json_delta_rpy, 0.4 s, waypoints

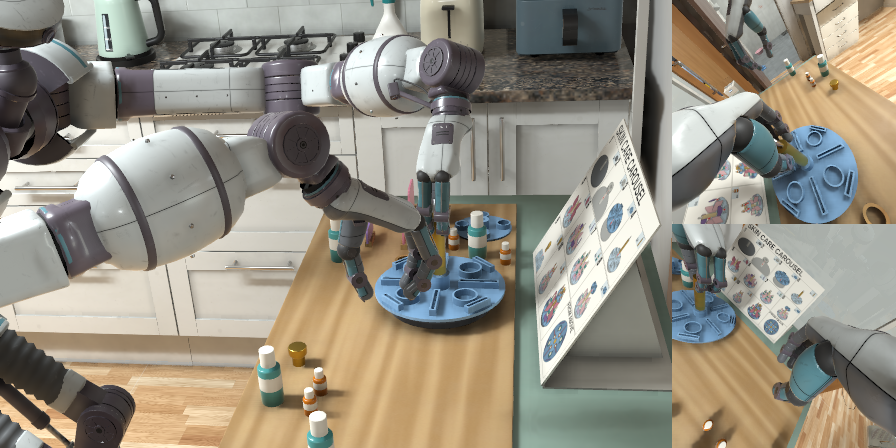R 803 -294 212, -1 0 -100, 95 30 -1, 38, tips 21 29 153, 34 87 155, 9 87 155. L 848 8 164, -1 1 -100, 2 100 1, 21, tips 21 -36 153, 34 -77 154, 9 -79 155. Base. Camera 963 -1377 821, -18 89 -42, 98 16 -8

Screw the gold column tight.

{"right": {"position": {"x": -0.6, "y": 0.8, "z": 0.9}, "rotation": {"roll": -0.1, "pitch": 0.0, "yaw": 0.0}, "thumb": {"thumb_x": 0.1, "thumb_y": -0.2, "thumb_z": 0.0}, "index": {"index_x": 0.0, "index_y": -0.3, "index_z": 0.1}}, "left": {"position": {"x": -0.9, "y": -0.8, "z": 1.1}, "rotation": {"roll": -0.5, "pitch": -0.3, "yaw": 39.9}, "grip": 0.24, "thumb": {"thumb_x": 0.0, "thumb_y": 3.0, "thumb_z": 0.0}, "index": {"index_x": 0.0, "index_y": -5.0, "index_z": 0.0}, "middle": {"middle_x": 0.0, "middle_y": -4.5, "middle_z": -0.1}}, "base": {"forward": 0.0, "left": 0.2, "turn_left": 0.0}}
